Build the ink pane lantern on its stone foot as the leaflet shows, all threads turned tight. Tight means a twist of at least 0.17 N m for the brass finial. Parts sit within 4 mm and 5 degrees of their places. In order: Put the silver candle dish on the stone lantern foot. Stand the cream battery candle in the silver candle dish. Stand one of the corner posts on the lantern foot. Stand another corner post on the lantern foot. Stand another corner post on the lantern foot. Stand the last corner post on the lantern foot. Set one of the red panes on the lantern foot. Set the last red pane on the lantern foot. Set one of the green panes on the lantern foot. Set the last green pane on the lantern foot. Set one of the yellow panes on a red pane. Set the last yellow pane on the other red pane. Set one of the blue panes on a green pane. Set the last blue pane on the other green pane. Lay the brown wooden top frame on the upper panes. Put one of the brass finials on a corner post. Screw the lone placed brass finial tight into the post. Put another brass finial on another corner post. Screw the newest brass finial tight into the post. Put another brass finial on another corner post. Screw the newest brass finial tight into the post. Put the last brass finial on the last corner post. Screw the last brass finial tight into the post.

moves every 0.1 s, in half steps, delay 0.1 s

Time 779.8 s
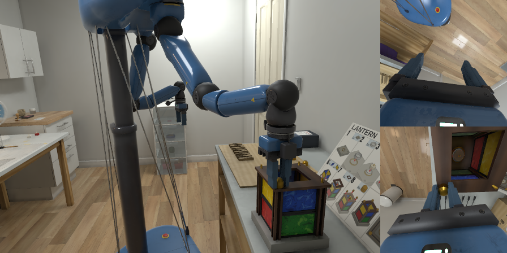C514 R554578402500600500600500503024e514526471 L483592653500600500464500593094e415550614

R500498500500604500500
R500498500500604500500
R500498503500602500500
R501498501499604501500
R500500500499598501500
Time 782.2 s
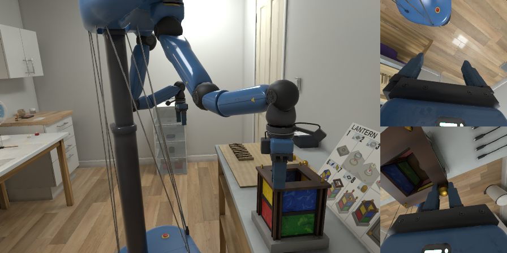C514 R554578402499600500463500407025e514526471 L483592652500600500464500593094e415550614

R499500501500554500500
hold
R501500501500504500500
hold
hold
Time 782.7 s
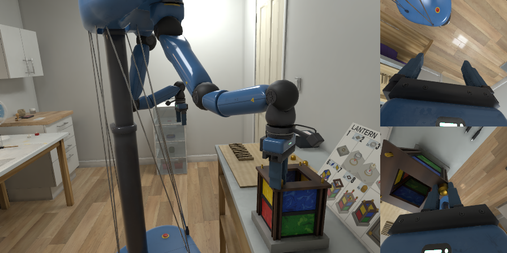C514 R554578402500600500436500423024e514526471 L483592652500600500464500593094e415550614

R500500500500502500514
hold
hold
hold
hold
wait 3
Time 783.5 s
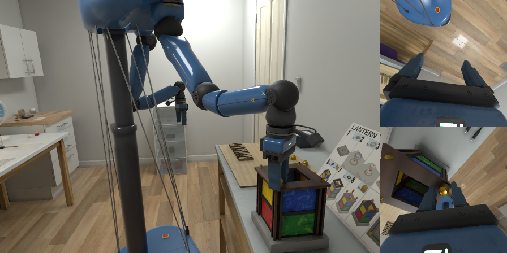C514 R554578402500600500435500424038e514526471 L483592653500600500464500593094e415550614

R501474501
R503452503500498500508
R509456514499494499500
R517472531499488499500
R533488555497478497500
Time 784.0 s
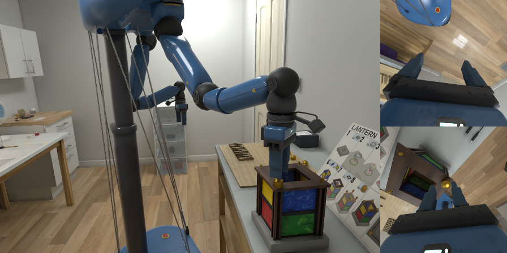C514 R556570405500600499439500421046e515527472 L483592652500600500464500593094e415550614

R549498576497470494500
R553504589497464494500
R554506590497462494500
R553506592499464496500
R553506592500464494500
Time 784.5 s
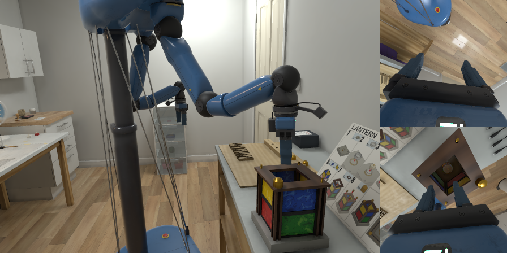C514 R570570429506600497468499405046e516537487 L483592653500600500464500593094e415550614

R550508592501462496500
R549508590500462497500
R547508589500464497500
R546506590501464499500
R543508590501462499500
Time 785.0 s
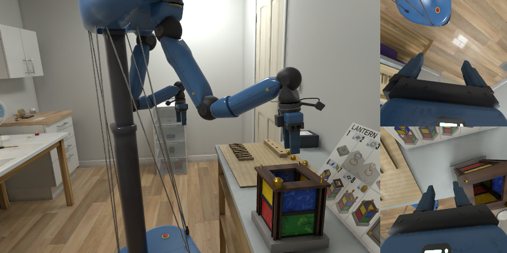C514 R584572454509600500503500400046e518542499 L483592653500600500464500593094e415550614

R543508590501462499500
R542508589503464500500
R540508587501462501500
R536508586500462503500
R535508585500464503500
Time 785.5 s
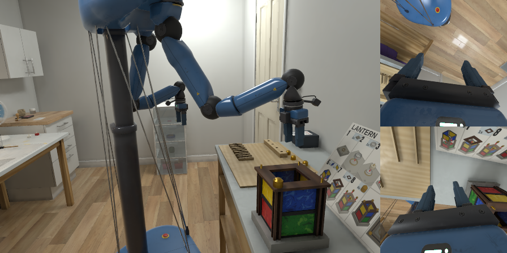C514 R595575479507600503539500408046e522543509 L483592653500600500464500593094e415550614

R533508583499464504500
R532510582499464504500
R532510582497462503500
R532510579497462503500
R532510576499464501500
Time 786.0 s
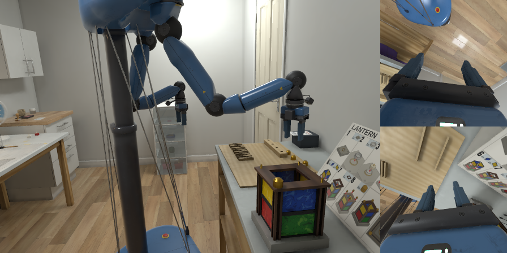C514 R604578502502600503569500428046e528541518 L483592653500600500464500593094e415550614

R532510576499464501500
R530512575499462501500
R532510573499462501500
R532512573499464501500
R532512571500464500500
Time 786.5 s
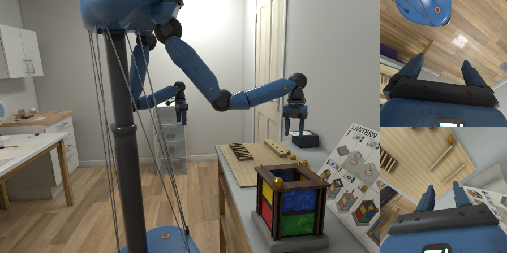C514 R613581523500600501590501457046e535537526 L483592653500600500464500593094e415550614

R532512571500462500500
R533512569499462499500
R532512568499464499500
R532512568500464500500
R530512566500464500500
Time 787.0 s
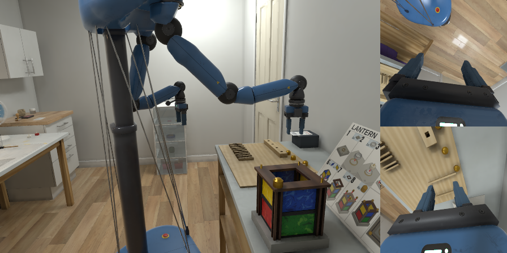C514 R622585543499600500600501492046e543530535 L483592653500600500464500593094e415550614

R527512561501466499500
R523510551501472499500
R519508541500478500500
R514504528500484500500
R509502517501490499500
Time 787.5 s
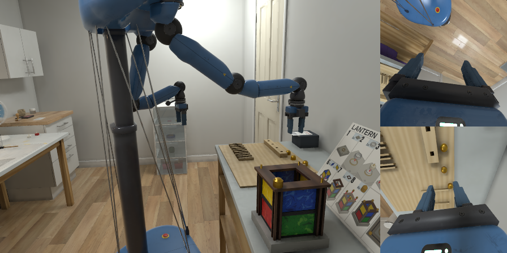C514 R628588556499600499599501517046e550521541 L483592653500600500464500593094e415550614

R504502507
hold
R500498500500500500500
hold
R500500500
R499508499e500508500 L500508500e500508500
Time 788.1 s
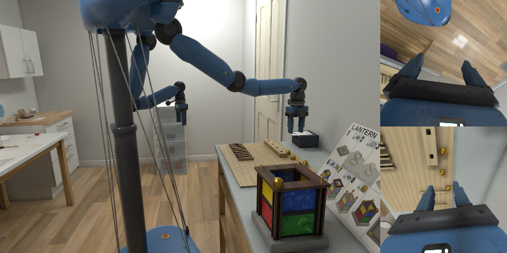C514 R628588557500600500598500519046e551520542 L483592653500600500464500593094e415550614

R499520499e499524499 L500522500e500522500
R500536500e500536500 L500536500e500536500
R500546500e503540500 L500546500e499542499
R500552500e503538500 L500550500e499540499
R500546500e501538499 L500544500e499538499
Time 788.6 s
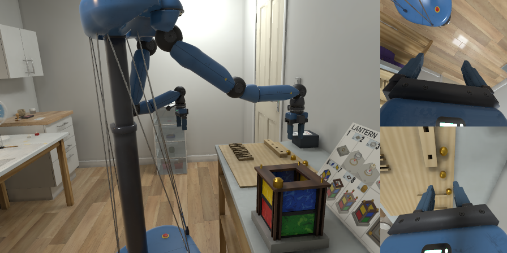C514 R628599557499600500598501519046e551529542 L483603653500600500464500593094e415559614

R500538500e500540500 L500538500e500540500
R500536500e500540500 L499538499e500540500
R500538500e500540500 L500540500e500540500
R500540500e500540500 L500540500e500540500
R500538500e500542500 L500538500e500540500
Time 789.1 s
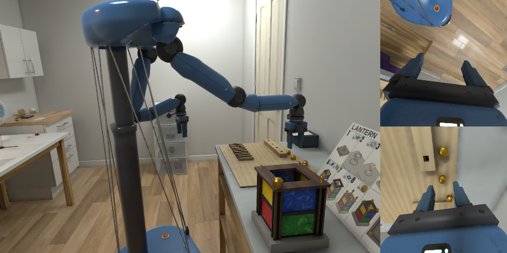C514 R628610557500600500598500519046e551540542 L483614653500600500464500593094e415570614

R500532500e499542499 L500532500e501540501
R500520500e497538500 L500520500e503536500
R499508499
hold
hold
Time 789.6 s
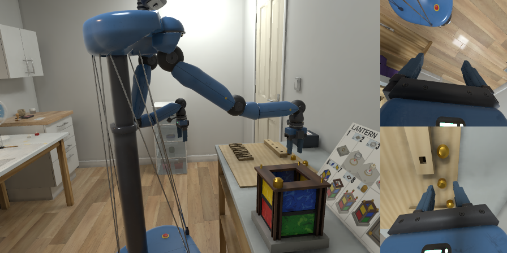C514 R629615557500600500598500519046e551547542 L483618653500600500464500593094e415577614

L497502500
hold
R499504501
R494520500
R492534500
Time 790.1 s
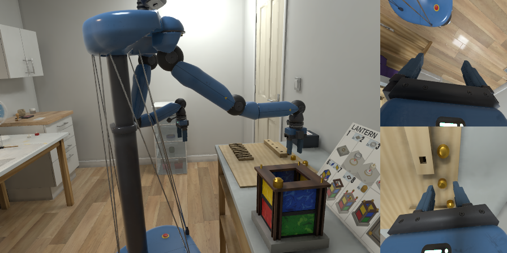C514 R628617557500600500598500518046e550547542 L483619653500600500464500593094e415577614

R494538500500498500500
R500532500
R500518500
hold
L500500500
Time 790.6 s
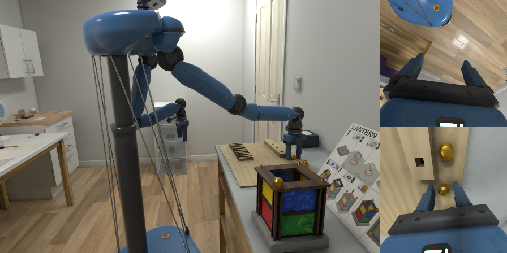C514 R627623557500600500598500519046e551546542 L483619653500600500464500593094e415577614

R500498500501500499460
R499498499500500500460
R499500499500500500460
hold
hold
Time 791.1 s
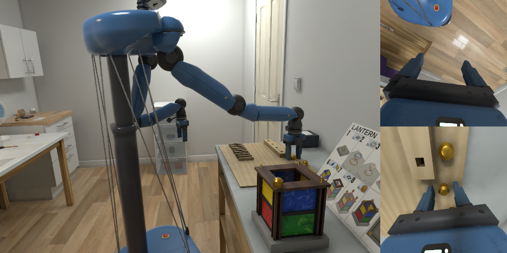C514 R627623557500600500598500519033e551547542 L483619653500600500464500593094e415577614

R500500500500500500466
hold
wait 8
R503500500
hold
hold
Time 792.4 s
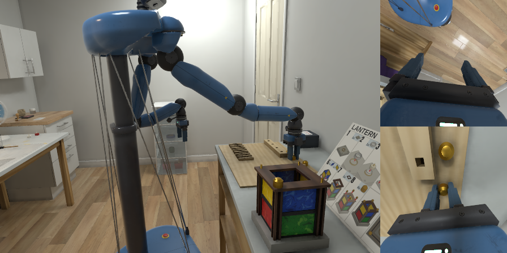C514 R628623557500600500598500519024e551546542 L483619653500600500464500593094e415577614

R499472493500498500500
R497446480500492500500
R491442455500480500500
R485450432500470500500
R487460419500464500500
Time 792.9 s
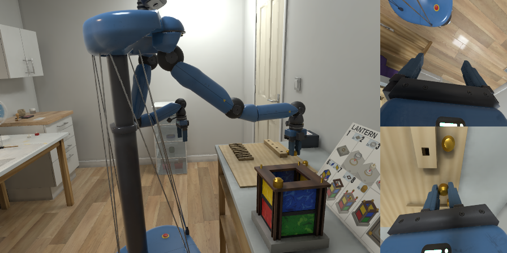C514 R626613550500600500595500530024e546553537 L483619653500600500464500593094e415577614

R487468417499462501500
R487472417499462501500
R487472417500464500500
R487472417500464500500
R488470415499462501500
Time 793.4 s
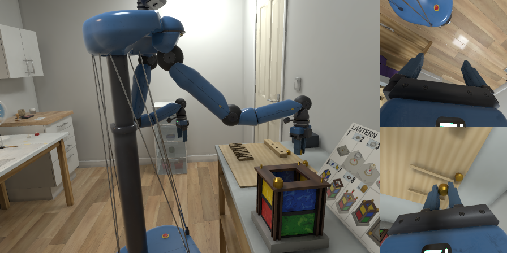C514 R623604526500600501579499561024e543557526 L483619653500600500464500593094e415577614

R488470412499462501500
R488470412500462500500
R490470411500462500500
R490470411500464500500
R488468410500464500500
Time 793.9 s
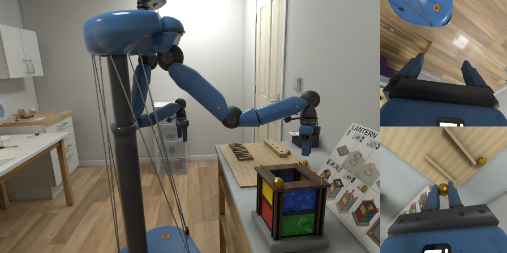C514 R620596502500600500552500586024e543555515 L483619653500600500464500593094e415577614

R489468408500462500500
R489468408499462501500
R489468405499462501500
R489468405500462500500
R488468407499464499500
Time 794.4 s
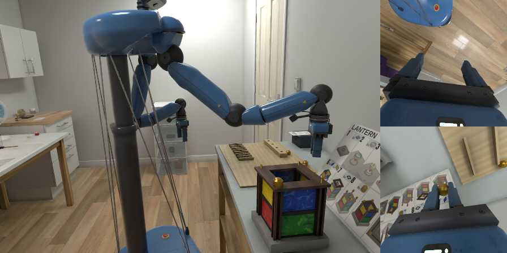C514 R617588476499600500518500598024e545549502 L483619653500600500464500593094e415577614

R485470410499464499500
R484472414500462500500
R480474418500462500500
R475476420500462500500
R474478421499462499500
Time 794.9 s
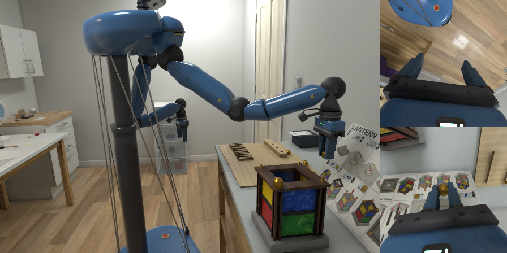C514 R612580451500600501482499598024e545541489 L483619653500600500464500593094e415577614

R473480425499464499500
R468482429500464500500
R466484432500462500500
R464486434500462500500
R463486435500464500500
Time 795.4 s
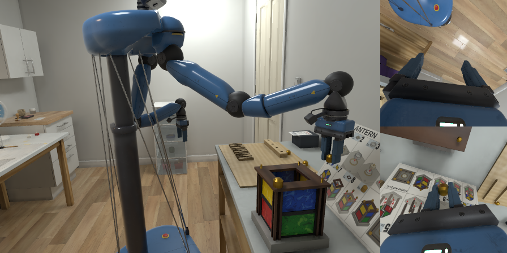C514 R604576431500600501448499586024e542534478 L483619653500600500464500593094e415577614

R460488438499462499500
R459490442497462500500
R457490447499464501500
R459492451500468500500
R466498461500472500500
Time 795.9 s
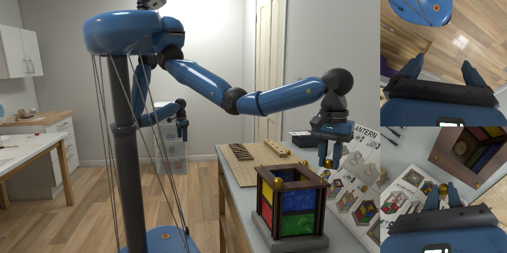C514 R592573415500600500422500563024e537531469 L483619653500600500464500593094e415577614

R474500469500478500500
R481502479500486500500
R489506489500492500500
R496504496
R499500499
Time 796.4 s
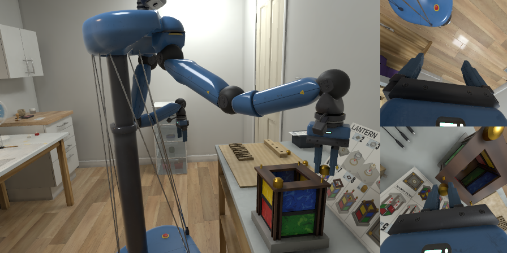C514 R587574408500600500413500550024e535530467 L483619653500600500464500593094e415577614

hold
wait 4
R499500499
R496500496
R493500493
R491500492
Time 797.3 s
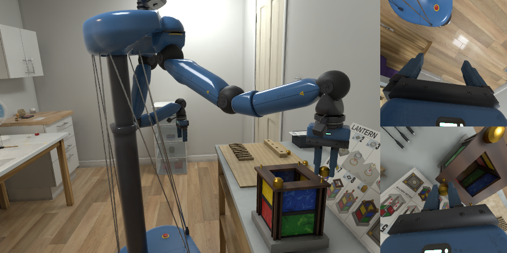C514 R586574407500600500413500550024e534530466 L483619653500600500464500593094e415577614

R491500492
R493500493499498499500
R494500494
R494504494
R496506496
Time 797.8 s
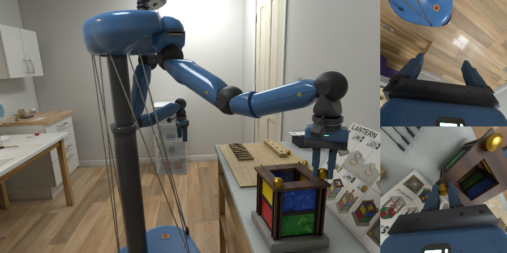C514 R584575405500600500413500549024e533530465 L483619653500600500464500593094e415577614

R499508499
R500508500
R499508501
R499506501
hold
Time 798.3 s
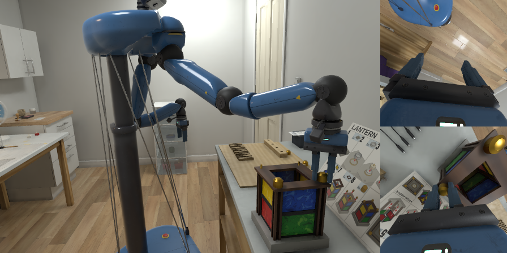C514 R584577405500600500413500549024e533531465 L483619653500600500464500593094e415577614

R500502500
hold
hold
R500502500500544500500
R500502500500590500500
R500502500500604500500
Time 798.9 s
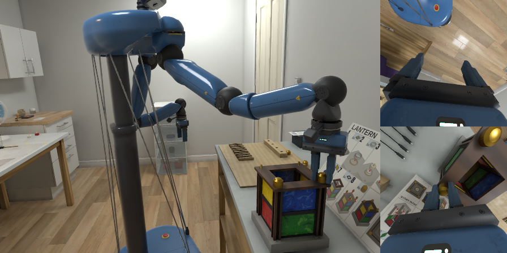C514 R584577405500600499434501575024e533531465 L483619653500600500464500593094e415577614

R500502500500606500500
R500502500500606500500
R500502500500606500500
R500502500500604500500
R500502500500604500500
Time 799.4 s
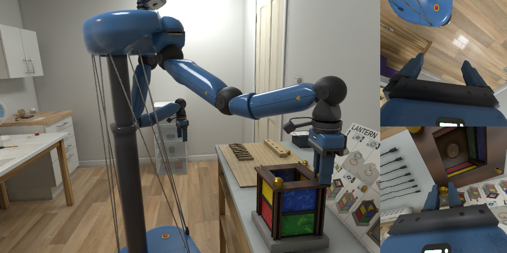C514 R584577405500600499527501596024e533530465 L483619653500600500464500593094e415577614

R500502500500606500500
R500502500500606500500
R500502500500606500500
R500502500500606500500
R500502500500604500500
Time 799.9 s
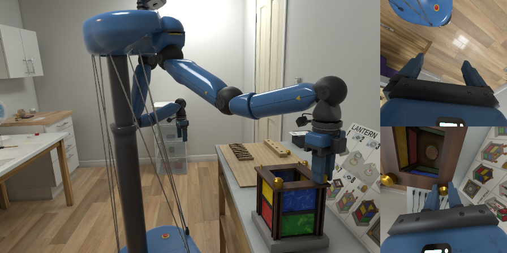C514 R584577405500600500596500527024e533530465 L483619653500600500464500593094e415577614

R500502500500604500500
R500502500500604500500
R500502500500606500500
R500502500500606500500
R500502500500604500500
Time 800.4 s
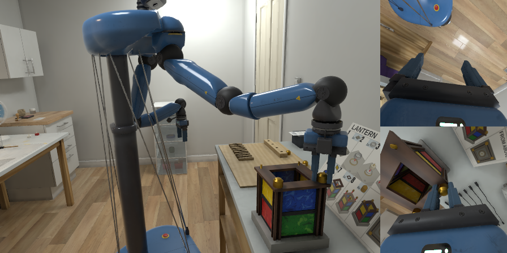C514 R584577405500600500575500434024e533530465 L483619653500600500464500593094e415577614

R500502500500604500500
R500502500500604500500
R500502500500606500500
R500502500500606500500
R500502500500604500500
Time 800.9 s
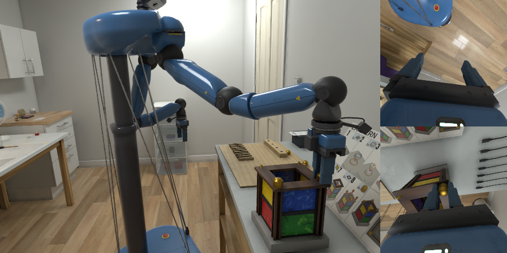C514 R584577405500600500484500401024e533530465 L483619653500600500464500593094e415577614

R500502500500596500510
R500502500500558500509
R500502500500516500500
R500502500500494500500
R500502500500482500500
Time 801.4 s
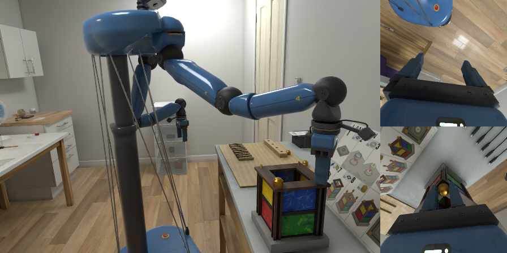C514 R584578405500600500444500417034e533531465 L483619653500600500464500593094e415577614

R500500500500448500500
R500498500500412500500
R500496500500398500500
R500496500500394500500
R500496500500394500500
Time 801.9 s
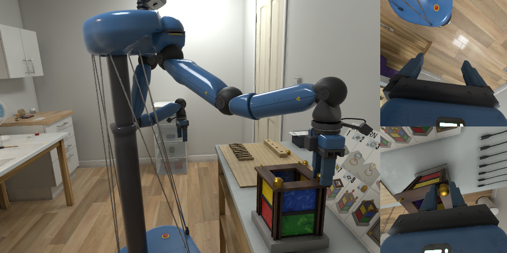C514 R584577405500600500518500402033e533530465 L483619653500600500464500593094e415577614

R500496500500394500500
R500496500500394500500
R500498500500394500500
R499500501500394500500
R499500501500394500500
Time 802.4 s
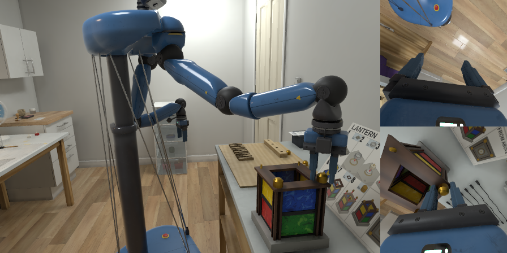C514 R584577405500600500593500464033e533530465 L483619653500600500464500593094e415577614

R500500500500396500500
R500498500500396500500
R500498500500394500500
R500500500500394500500
R500500500500394500500
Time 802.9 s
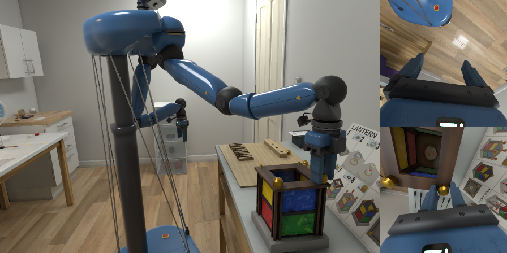C514 R584577405500600500580500559033e533530465 L483619653500600500464500593094e415577614

R500500500500394500500
R500498500500394500500
R500498500500394500500
R499500501500396500500
R499500501499396501500
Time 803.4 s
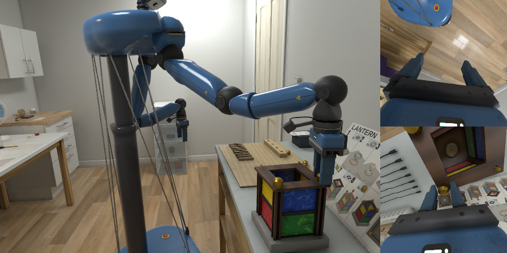C514 R584577405500600500492500600033e533530465 L483619653500600500464500593094e415577614

R500500500499394501500
R500500500500394500500
R500500500500394500500
R500500500500394500500
R500498500500394500500
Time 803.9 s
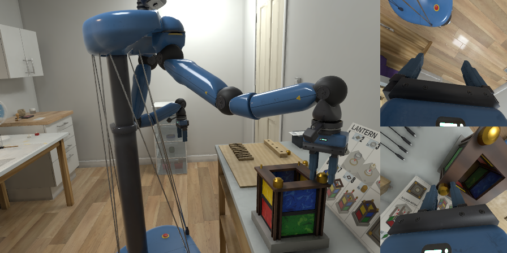C514 R584577405500600500411500546033e533530465 L483619653500600500464500593094e415577614

R500498500500396500467
R500500500500396500500
R500500500500402500500
R500498500500436500500
R499498501500476500500
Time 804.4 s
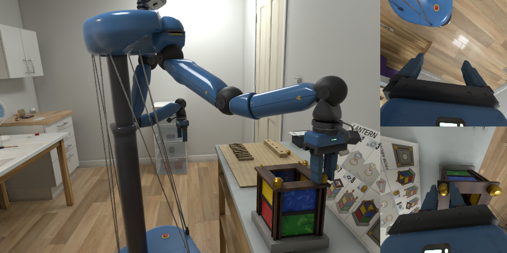C514 R584577405500600500408500461024e533530465 L483619653500600500464500593094e415577614

hold
R500498500500500500500
hold
hold
hold
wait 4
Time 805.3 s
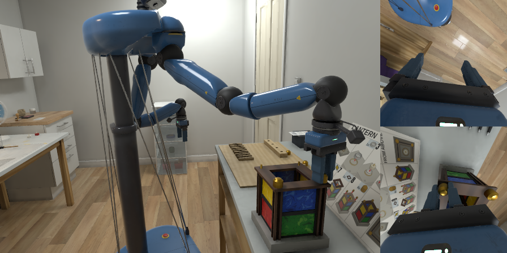C514 R584577405500600500409500459024e533530465 L483619653500600500464500593094e415577614

R499496501
hold
hold
R500498500500544500500
R500498500500590500500
R499498501500606500500
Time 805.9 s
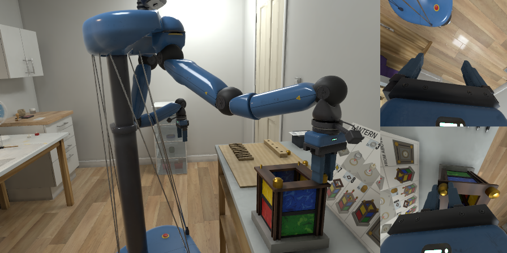C514 R584577405500600500402500482024e533530465 L483619653500600500464500593094e415577614

R499498501500608500500
R499498501500606500500
R499498501500606500500
R499498501500608500500
R500498500500608500500
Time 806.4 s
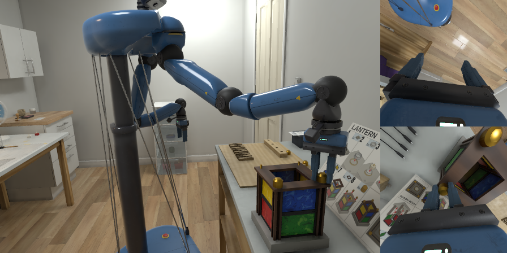C514 R584577405500600499434500575024e533531466 L483619653500600500464500593094e415577614

R500498500500606500500
R499498501500608500500
R499498501500608500500
R500498500500608500500
R500498500500608500500
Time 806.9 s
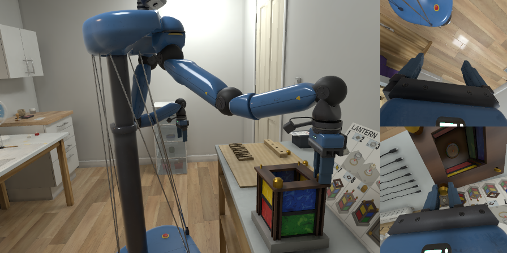C514 R584577405500600499530501595024e533530466 L483619652500600500464500593094e415577614

R499498501500606500500
R499498501500606500500
R499498501500608500500
R499498501500608500500
R499498501500606500500
